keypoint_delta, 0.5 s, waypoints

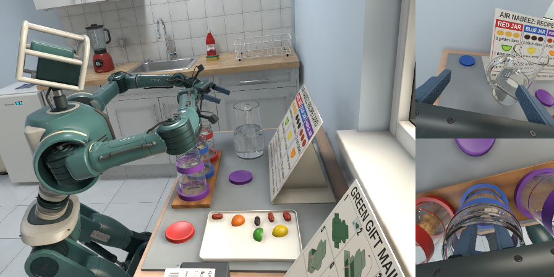R -106 524 1105, 0 100 0, -14 0 -99, 27. L 12 420 1423, 86 36 -37, -39 0 -92, 110. Base. Camera 637, -5 39 92, 99 12 0

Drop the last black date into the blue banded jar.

R508412485518499500484499501 L500500500 B500500500
